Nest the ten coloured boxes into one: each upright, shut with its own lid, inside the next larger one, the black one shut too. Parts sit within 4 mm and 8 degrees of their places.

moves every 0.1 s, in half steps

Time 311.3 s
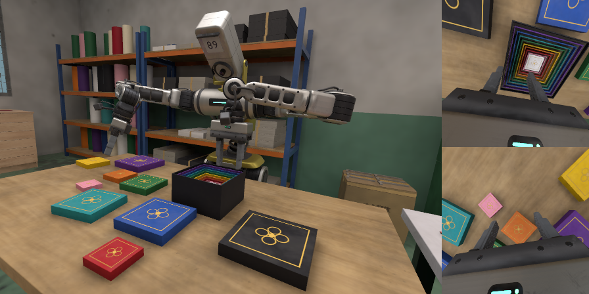C511 R395552445469594486457500591075e383492518 L508547402499600500412499548051e580500405

R491528450510470481500 L606498472501500497500
R491528450512470480500 L603498471
R491526450513470482500 L597498472
R492526452512470484500 L585498476
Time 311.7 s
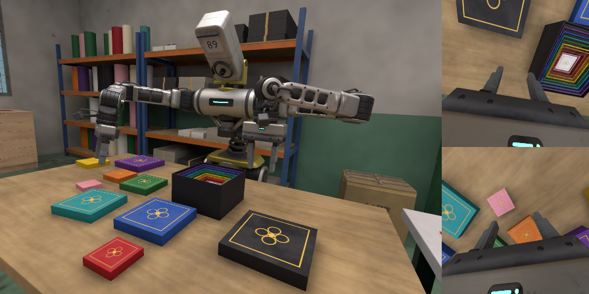C511 R393558434486598489439500579075e384494509 L530546396500600500412500548051e599500415

R491526455513470486500 L563498482
R490528457513472486500 L539498488
R493526465512478489500 L518500495
R495522473510484493500
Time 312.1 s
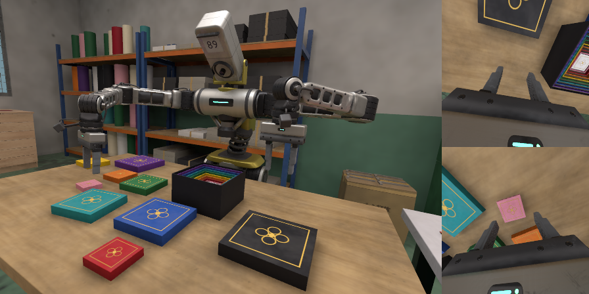C511 R391563425498600497424500565075e388498498 L540546393500600500412500548051e606500421

R498516483504490495500
R498512492501494497500
R498508496502498499500
R499506498
